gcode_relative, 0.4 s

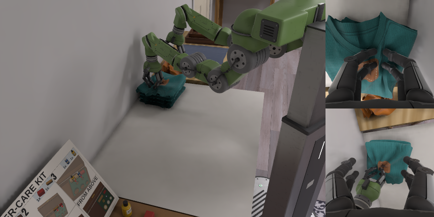R 679 133 205, 22 22 -95, -81 -50 -30, 110, tips 18 -63 147, 18 63 147, -18 62 147, -18 -63 147. L 663 261 83, 2 1 -100, 86 52 2, 12, tips 18 14 146, 18 -14 146, -18 -13 146, -18 13 146. Base. Camera -579 984 916, 70 -43 -57, -56 -83 -5

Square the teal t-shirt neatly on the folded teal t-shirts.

T1 G91 G1 X0.0 Y0.0 Z0.0 A0.0 B0.0 C0.0 S110.1
T2 G91 G1 X2.3 Y1.7 Z0.1 A0.0 B0.0 C0.0 S32.1
T2 M100 (thumb) 0.1 5.8 0.7
T2 M100 (index) 0.0 -6.2 0.5
T2 M100 (middle) 0.0 -7.1 0.5
T2 M100 (ring) 0.0 6.1 1.0
